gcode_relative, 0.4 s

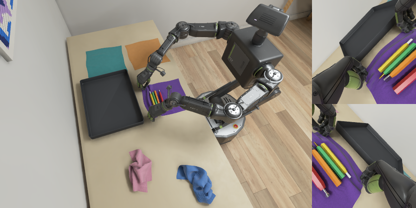R 677 -114 794, -1 1 -100, 97 25 -1, 0, tips 16 51 118, 21 57 124, 4 54 123, -12 55 122, -28 57 109. L 682 112 794, 0 -1 -100, -97 25 -1, 0, tips 16 -52 118, 21 -58 124, 4 -56 123, -12 -57 122, -28 -59 109. Base. Camera 861 637 1835, -17 -49 -85, -95 32 0

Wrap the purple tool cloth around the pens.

T1 G91 G1 X-2.7 Y-0.8 Z-0.4
T1 M100 (thumb) -0.4 2.2 -0.5
T1 M100 (index) 0.0 -1.9 -0.4
T1 M100 (middle) -0.1 -2.1 -0.3
T1 M100 (ring) 0.0 -1.5 0.0
T1 M100 (little) -0.1 -1.6 0.0
T2 G91 G1 X-2.2 Y1.1 Z0.4
T2 M100 (thumb) -2.8 12.7 8.4
T2 M100 (index) 0.9 -7.5 5.4
T2 M100 (middle) -0.1 1.7 3.0
T2 M100 (ring) 0.0 7.8 0.2
T2 M100 (little) -0.4 7.5 0.1
